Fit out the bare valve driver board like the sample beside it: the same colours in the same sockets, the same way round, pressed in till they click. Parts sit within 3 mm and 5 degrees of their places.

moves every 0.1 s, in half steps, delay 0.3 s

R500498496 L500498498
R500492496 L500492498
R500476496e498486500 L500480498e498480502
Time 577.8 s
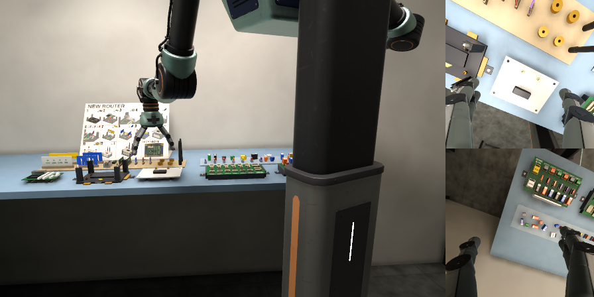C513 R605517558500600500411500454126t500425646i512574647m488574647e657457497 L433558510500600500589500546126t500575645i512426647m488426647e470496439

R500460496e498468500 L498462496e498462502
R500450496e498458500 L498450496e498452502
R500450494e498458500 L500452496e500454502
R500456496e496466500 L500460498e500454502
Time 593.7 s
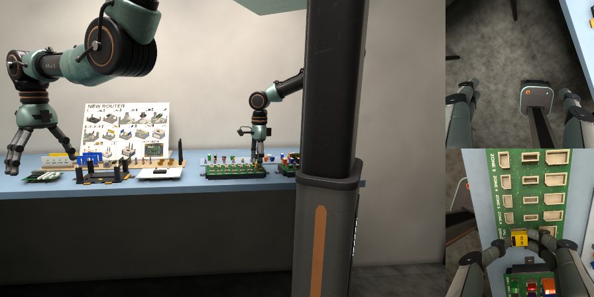C513 R535572505499600502493498600022t500480645i512519647m488519647e599475475 L387546418500600500548500588126t500575645i512426647m488426647e456483380

hold
R503502500
hold
hold
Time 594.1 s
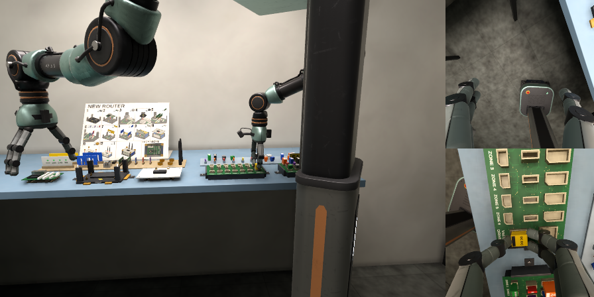C513 R535573505499600502493498600022t500480645i512519646m488519646e598475475 L387546418500600500548500588126t500575645i512426647m488426647e456483380

R501502498
hold
hold
hold
R503500500
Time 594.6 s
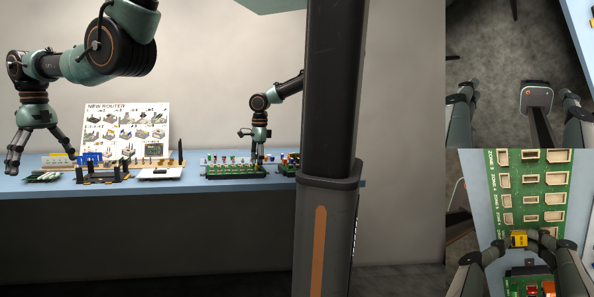C513 R535573505499600502493498600022t500480645i512519646m488518646e598475475 L387546418500600500548500588126t500575645i512426647m488426647e456483380

hold
hold
hold
hold
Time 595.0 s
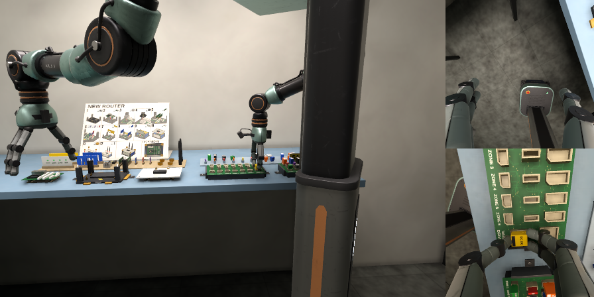C513 R535573505499600502493498600022t500479645i512519646m488518646e598475475 L387546418500600500548500588126t500575645i512426647m488426647e456483380

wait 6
R500502500t500511497i500492497m500492497
R501504498t500518493i500486495m500486495
R504510501t500520492i500485494m500485494
R507516500i500485494
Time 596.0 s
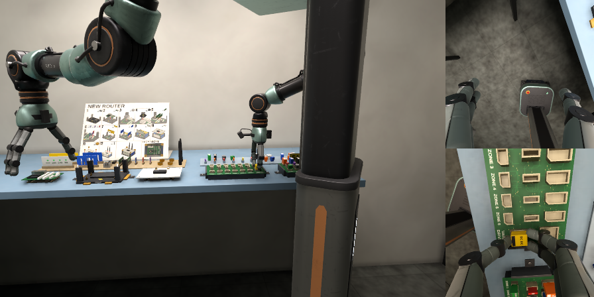C513 R535574505499600502493498600022t500480645i512518646m488518646e598476475 L387546418500600500548500588126t500575645i512426647m488426647e456483380

R510524500t500520492
R512530501t500522491i500484495m500485495
R513532502500502500500t500523489i500483494m500483494
Rt500526487i500481493m500481493
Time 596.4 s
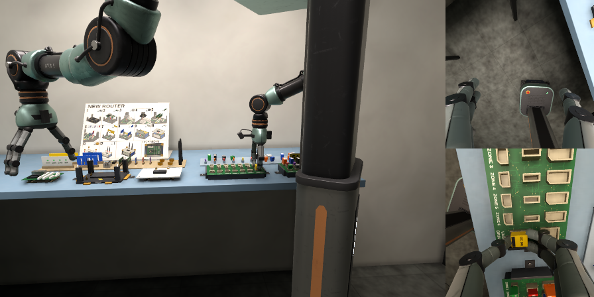C513 R535574505498600503493497600020t500481645i512518645m488517645e598476474 L387546418500600500548500588126t500575645i512426647m488426647e456483380

Rt500528486i500479492m500480493
R512524501t500530485i500478491m500478492
R507514500
R504504501i500477491
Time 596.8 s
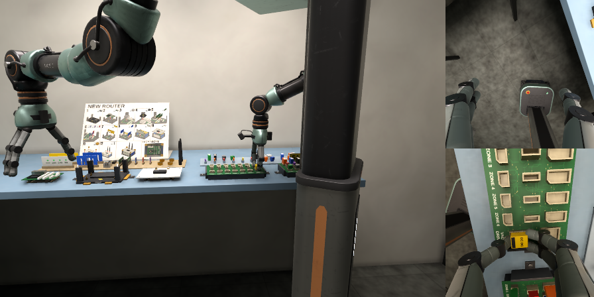C513 R535575505498600504494496600019t500481644i512517645m488517644e598476474 L387546417500600500548500588126t500575645i512426647m488426647e456483380

R503502500
hold
hold
hold
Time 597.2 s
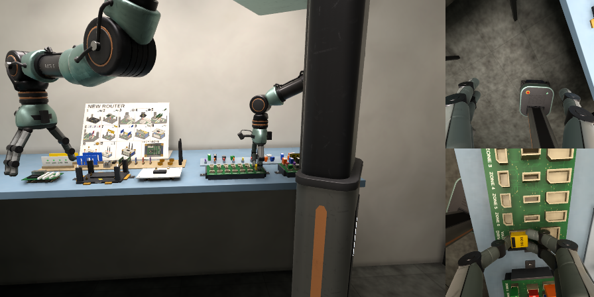C513 R535575505498600503494497600019t500481644i512517645m488517645e598476474 L387546418500600500548500588126t500575645i512426647m488426647e456484380

R503502500
R502500501
R500498500
hold
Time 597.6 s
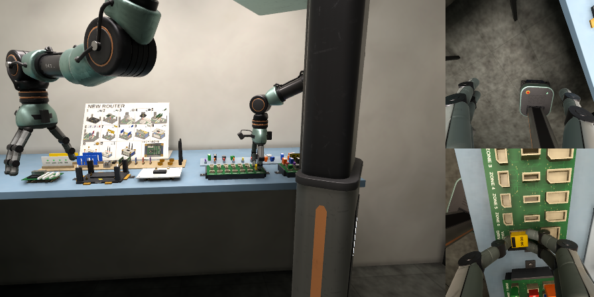C513 R535574505498600503494497600019t500481644i512517645m488517645e598476474 L387546418500600500548500588126t500575645i512426647m488426647e456484380

R500498500
hold
hold
Rt500528486i500478491
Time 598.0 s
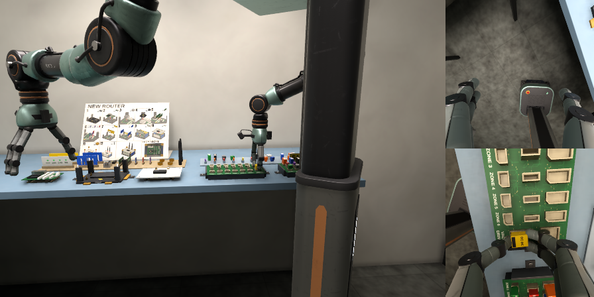C513 R535574505499600502494497600019t500481644i512517645m488517645e598476474 L387546418500600500548500588126t500575645i512426647m488426647e456483380

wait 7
Rt500515494i500489496m500489496
Rt500501500i500499500m500499500
Rt500499500i500501500m500501500
Rt500498500i500503500m500503500
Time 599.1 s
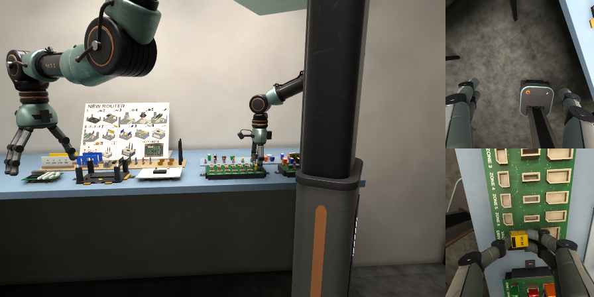C513 R535574505499600502494497600019t500481644i512518645m488517645e598476474 L387546418500600500548500588126t500575645i512426647m488426647e456483380

Rt500499500
Ri500502500
Rt500500499
Rt500500499
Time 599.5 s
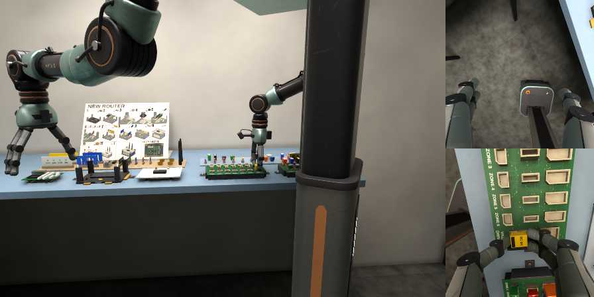C513 R535574505498600503494497600025t500478645i512520646m488520646e598476474 L387546418500600500548500588126t500575645i512426647m488426647e456483380

R501494498
R501488498498500499500
R501482498497500498500
R502476501i500502500m500502500
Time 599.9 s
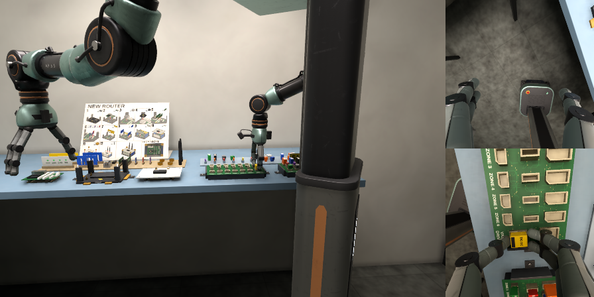C513 R535574505498600503494497600026t500477644i512521646m488520646e598476474 L387546418500600500548500588126t500575645i512426647m488426647e456483380

R500476507498500499500t500499501i500503500m500503500
R499484517t500498502i500503501m500503501
R499492524497500500500m500503501
R499498527t500498501
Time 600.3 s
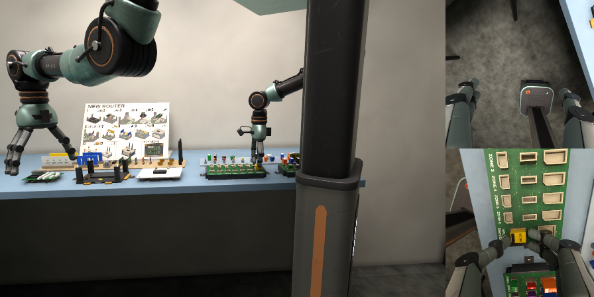C513 R535570506500600501494499600028t500477644i512522646m488522646e599474477 L387546418500600500548500588126t500575645i512426647m488426647e456483380

R497502523
R499504512
R502510501
R506516495
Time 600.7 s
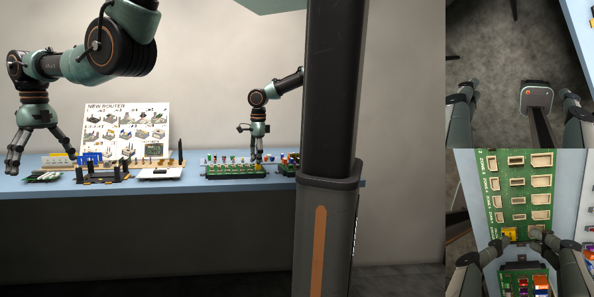C513 R534569511500600500494500600032t500475646i512524647m488524647e599473483 L387546418500600500548500588126t500575645i512426647m488426647e456483380

R509524494
R512534497
R516540499t500496502
R516538499504500498500t500494504
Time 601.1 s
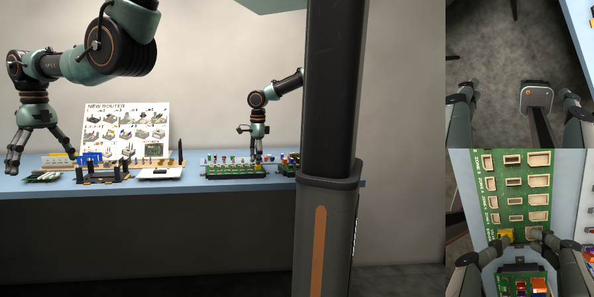C513 R534571511499600499494501600029t500478643i512524647m488524647e598474483 L387546418500600500548500588126t500575645i512426647m488426647e456483380

R516538502t500491506
R514536508t500488507
R512536511t500485508
R512536514t500483509
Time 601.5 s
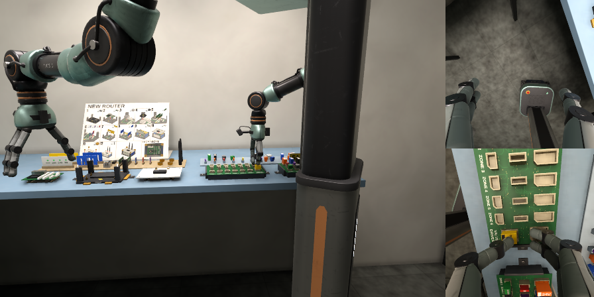C513 R534572509499600498493502600024t500483640i512524647m488524647e597474482 L386546417500600500548500588126t500575645i512426647m488426647e456483380

R513536515t500482509
R516536515t500481509
Rt500481509
R520540507t500481508
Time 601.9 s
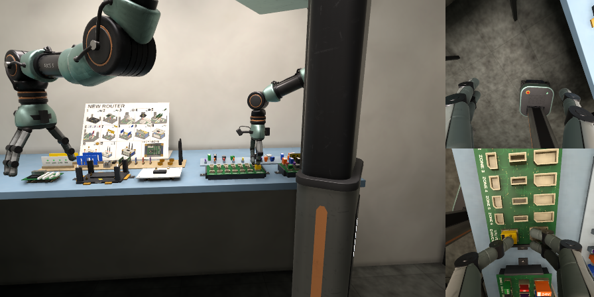C513 R534571510499600497493503600027t500480642i512524647m488524647e597474483 L387546417500600500548500588126t500575645i512426647m488426647e456483380

R520542503t500481507
R521542499
R504502505500500500500t500482506m500499500
R502502507 L504498505
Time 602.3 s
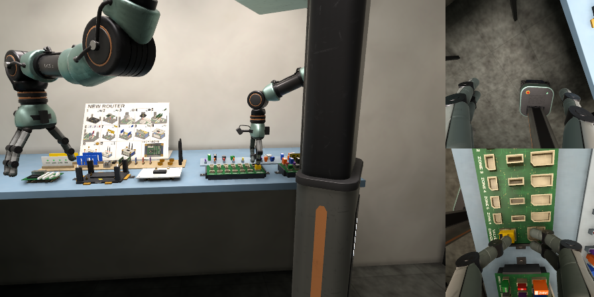C513 R534571510499600497493503600029t500478644i512524647m488524647e597474484 L386546417500600500548500588126t500575645i512426647m488426647e456483380

Rt500485504
Rt500502499
Rt500506498
Rt500508497
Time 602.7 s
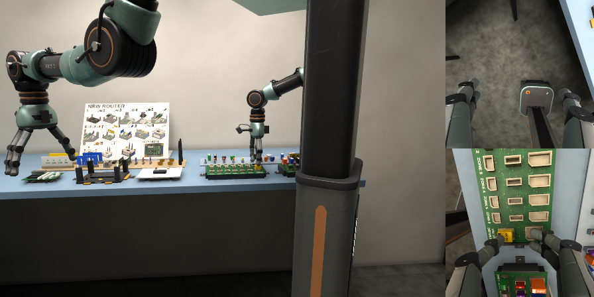C513 R534570512499600494493506600042t500465649i512524647m488523647e598473486 L387546419500600500548500587126t500575645i512426647m488426647e456484380

R503504500t500508498
R503500502t500508498
R503498502t500507498m500501500
R502498501t500505498
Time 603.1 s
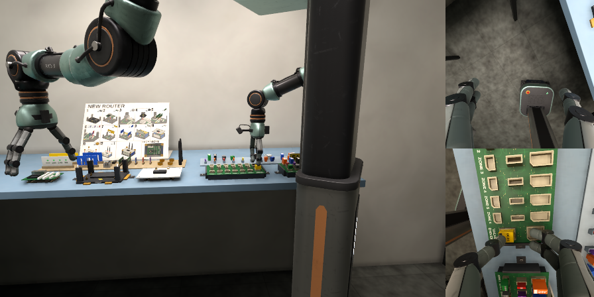C513 R534571511499600495493504600038t500469647i512524647m488523647e598473485 L387546418500600500548500588126t500575645i512426647m488426647e456484380

R500494500t500501499
R499494502t500499500
R500494503
hold
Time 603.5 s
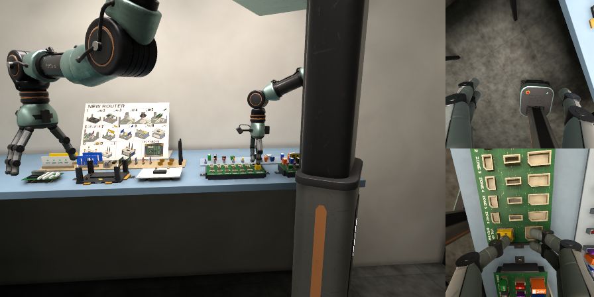C513 R534570512499600496493503600031t500476645i512524647m488524647e598473485 L387546418500600500548500588126t500575645i512426647m488426647e456484380

hold
hold
hold
hold
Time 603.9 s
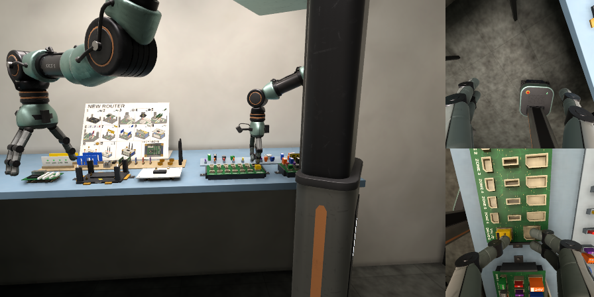C513 R534570512499600497493503600032t500475645i512524647m488524647e598473486 L387546418500600500548500588126t500575645i512426647m488426647e456484380

hold
R501486498t500498500i500501500m500501500
R502474501500502500500
R508478516500512500500
R515490537500526500500i500501500
R528496569501548498500
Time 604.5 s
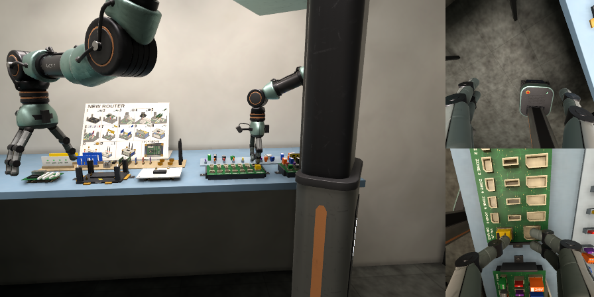C513 R534568512499600497493503600033t500474645i512524647m488525647e599471487 L387546418500600500548500588126t500575645i512426647m488426647e456484380

R539498595501566498500
R544498611501576498500
R546498615503578500500
R548496619504580498500
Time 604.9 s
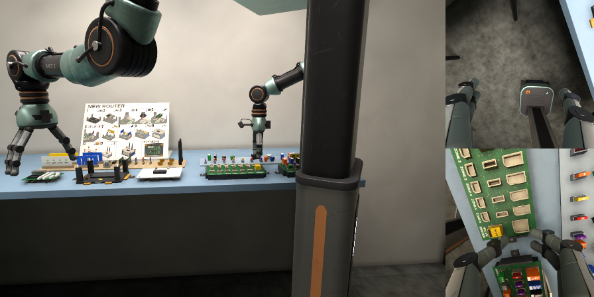C513 R538566523499600497519503598035t500473645i512525647m488525647e600464499 L387546418500600500548500588126t500575645i512426647m488426647e456484380

R545500612504578498500
R542512607504574498500
R535524592503564500500
R526526562503544500500
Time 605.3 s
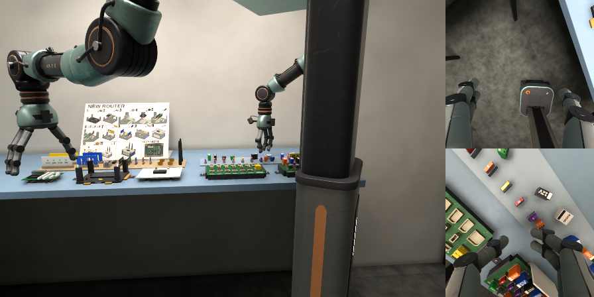C513 R548566548499600499569501573035t500473645i512525647m488525647e597457511 L387546418500600500548500588126t500575645i512426647m488426647e456484380

R514520531503524500500
R507510508503510500500
hold
R501498496
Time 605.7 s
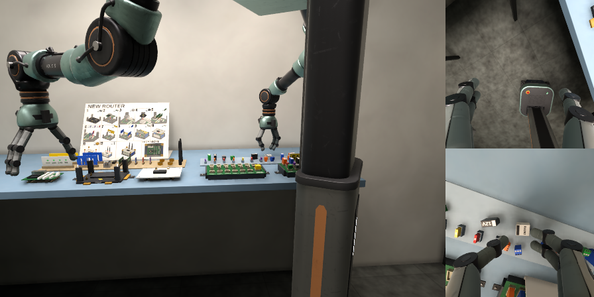C513 R554571565499600500592500540035t500473645i512525647m488525647e589463513 L387546418500600500548500588126t500575645i512426647m488426647e456484380

hold
hold
hold
hold
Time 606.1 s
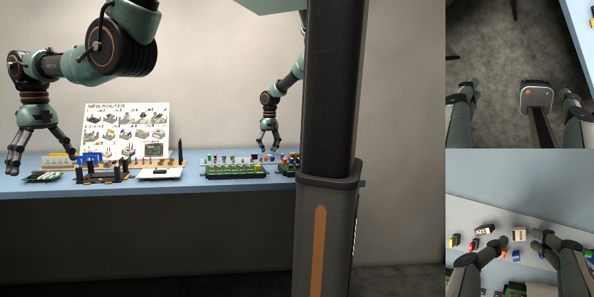C513 R554572565499600501593500538035t500473645i512525647m488525647e589464512 L387546418500600500548500588126t500575645i512426647m488426647e457484380

hold
hold
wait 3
R501496496
hold
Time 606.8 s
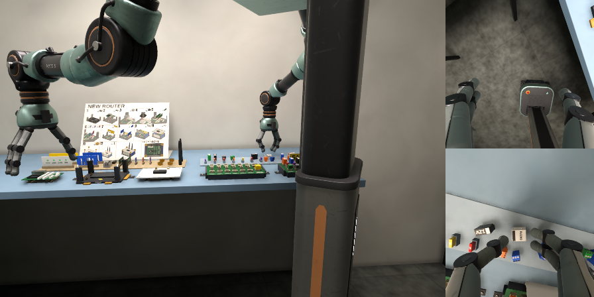C513 R554572565500600501593500538035t500473645i512525647m488525647e589464512 L387546418500600500548500588126t500575645i512426647m488426647e456484380

hold
R501498498 L500498497
hold
R501500496500502500500
R500502493
R500504493500502500500
R499510494500502500500
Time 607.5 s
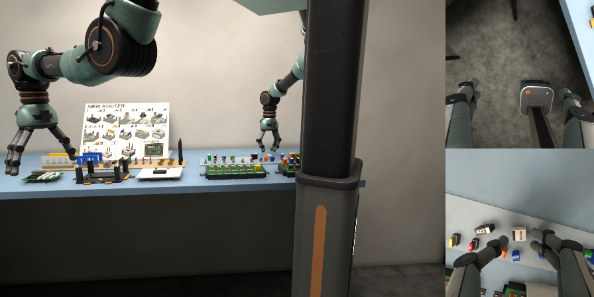C513 R554572565500600501593500538035t500473645i512525647m488525647e589464512 L387546418500600500548500588126t500575645i512426647m488426647e456484380

R501516496
R501520496500502500500
R500520497
R498516499t500505500i500495500m500495500
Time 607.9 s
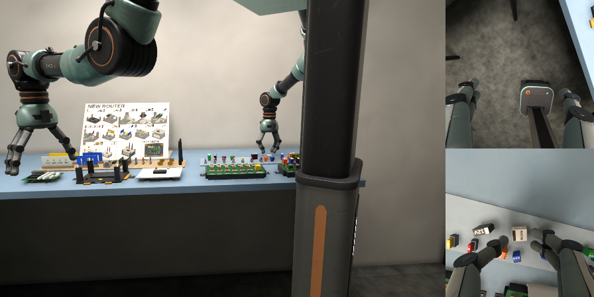C513 R554574564500600501593500536035t500473645i512525647m488525647e588466511 L387546418500600500548500588126t500575645i512426647m488426647e456484380

R500512497
Ri500495500m500495500
R502500497t500504500i500496500m500496500
Rt500503499i500497499m500498499
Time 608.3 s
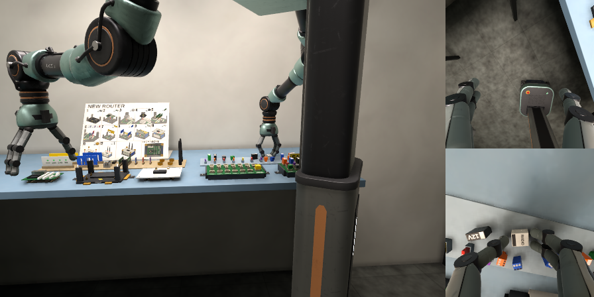C513 R554578564500600501593500536029t500476645i512523647m488522647e584469510 L387546418500600500548500588126t500575645i512426647m488426647e456484380

Rt500506498i500495498m500496498
Rm500496498
Rt500506498i500495499m500495499
hold
R501488498
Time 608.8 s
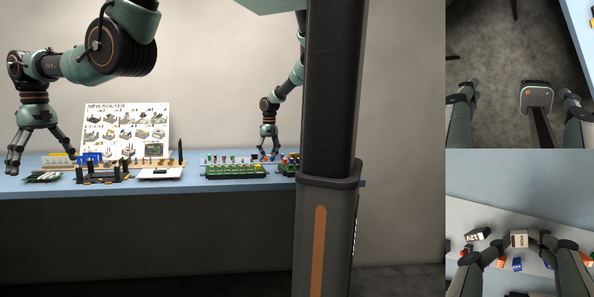C513 R554578564500600501593500536025t500478645i512520646m488520646e584469510 L387546418500600500548500588126t500575645i512426647m488426647e456484380

R501472498
R500452493500496500500
R497434485502488501500
R485436461500468500500
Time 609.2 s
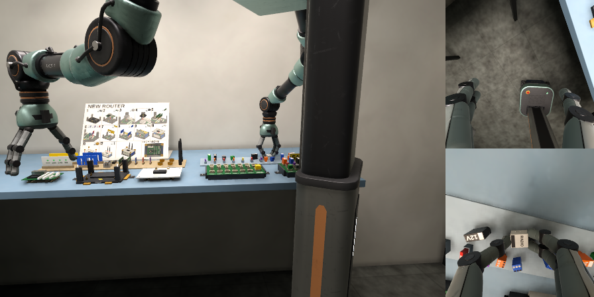C513 R554577564500600501593500536024t500479645i512520647m488520646e586467510 L387546418500600500548500588126t500575645i512426647m488426647e456484380

R468460426500442500500
R455484398500422500500
R448496383500412500500
R444498375500408500500
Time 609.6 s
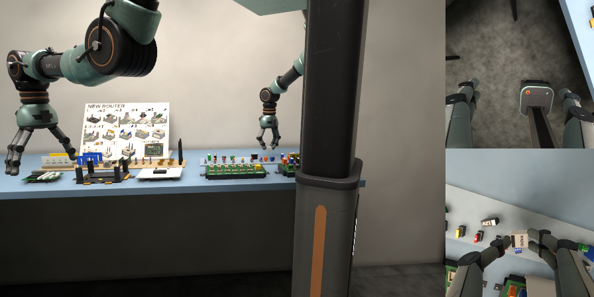C513 R552566559500600501586500550024t500479645i512520647m488520646e596456513 L387546418500600500548500588126t500575645i512426647m488426647e456484380

R446500373500406500500
R454508389500416500500
R462520411500428500500
R473528439500448500500
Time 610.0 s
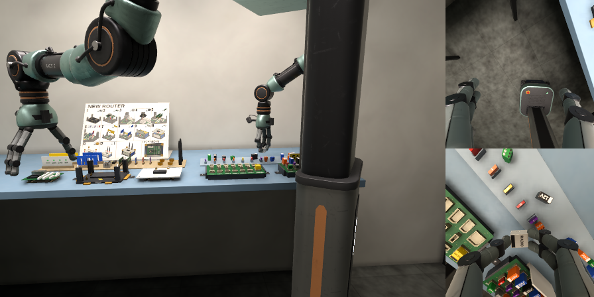C513 R541565535499600502539499592024t500479645i512520647m488520646e600462502 L387546418500600500548500588126t500575645i512426647m488426647e456483380

R486526469500474500500
R496518489497490500500
R501508498
R503502500500500500500
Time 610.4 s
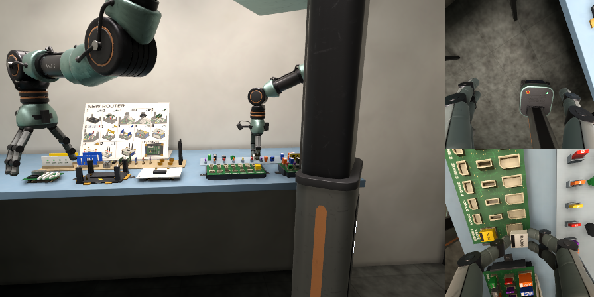C513 R534570518499600501495499600024t500479645i512520647m488520646e597473488 L387546418500600500548500588126t500575645i512426647m488426647e456483380

hold
hold
hold
hold
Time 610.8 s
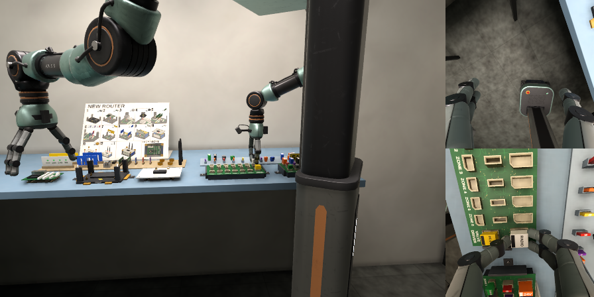C513 R533572518499600501493499600024t500479645i512520647m488520646e596474487 L387546418500600500548500588126t500575645i512426647m488426647e456483380

hold
hold
hold
hold
R501498498
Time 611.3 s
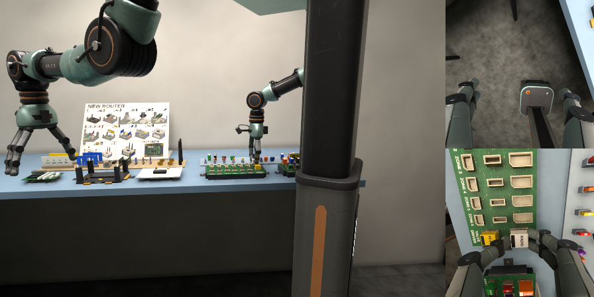C513 R534571518499600501493499600024t500479645i512520647m488520646e596473487 L387546418500600500548500588126t500575645i512426647m488426647e456483380

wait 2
R500500500
hold
R501502498
R501502498
R501504498
R498504499
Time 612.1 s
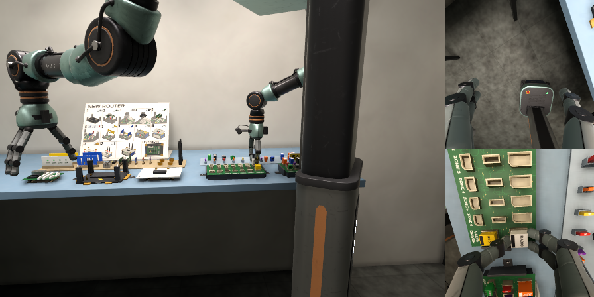C513 R534572518499600501493499600024t500479645i512520647m488520646e596474487 L387546418500600500548500588126t500575645i512426647m488426647e456483380

hold
R500500500
R503500500
R503502500
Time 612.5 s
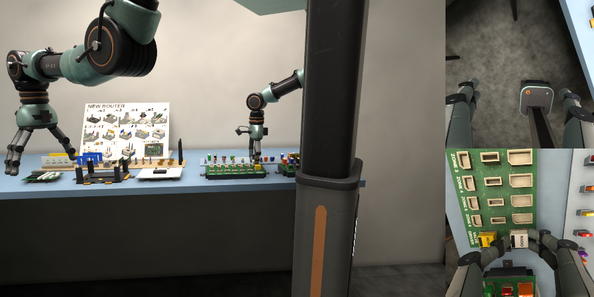C513 R533573518499600501493499600024t500478645i512520647m488520646e595474487 L387546418500600500548500588126t500575645i512426647m488426647e456483380

hold
R501502498
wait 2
R501502498
R501504498
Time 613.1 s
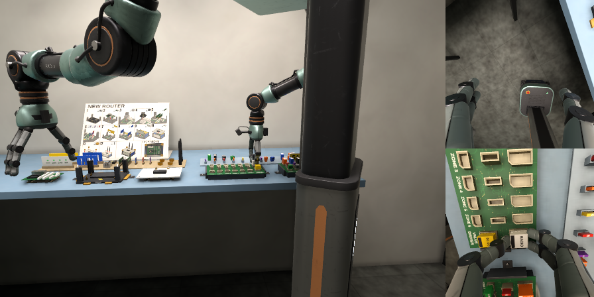C513 R534573518499600501493499600024t500478645i512519647m488519646e595474487 L387546418500600500548500588126t500575645i512426647m488426647e456483380

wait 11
R503502500
hold
hold
hold
hold
hold
hold
hold
hold
hold
R501498498
R501492498
R501490498
R501488498
hold
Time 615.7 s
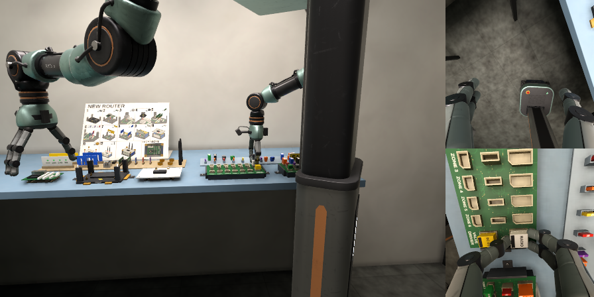C513 R534573518499600501493499600024t500478645i512520647m488519646e596474487 L387546418500600500548500588126t500575645i512426647m488426647e456483380

hold
hold
hold
hold
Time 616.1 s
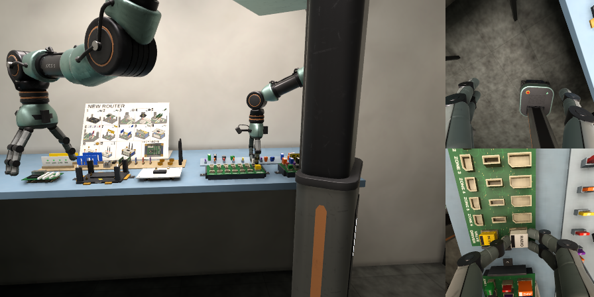C513 R534571518499600501493499600024t500478645i512520647m488519646e596473488 L387546418500600500548500588126t500575645i512426647m488426647e456483380

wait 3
R502500497502498501500
R502502497
R501502498
R498504499
R498504499
R501504498
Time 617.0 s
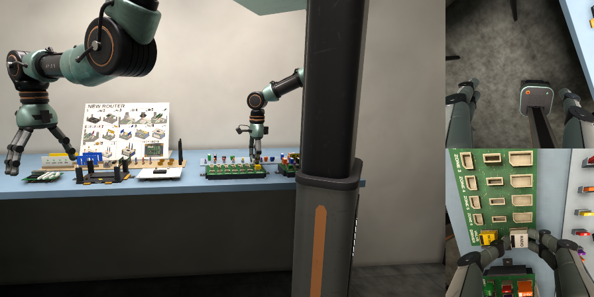C513 R534572518498600501492499600024t500478645i512520647m488519646e596474487 L387546418500600500548500588126t500575645i512426647m488426647e456483380

hold
hold
R504500498
R502502497
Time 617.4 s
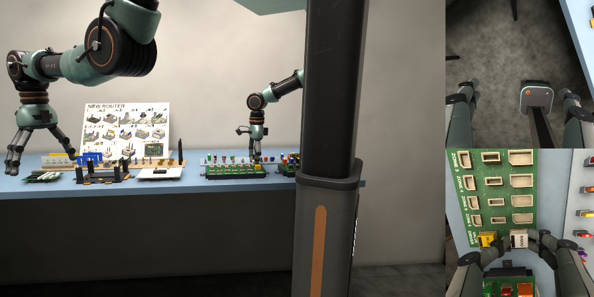C513 R534573518498600501492499600024t500478645i512520647m488519646e596474487 L387546418500600500548500588126t500575645i512426647m488426647e456483380

hold
hold
R500500500
hold
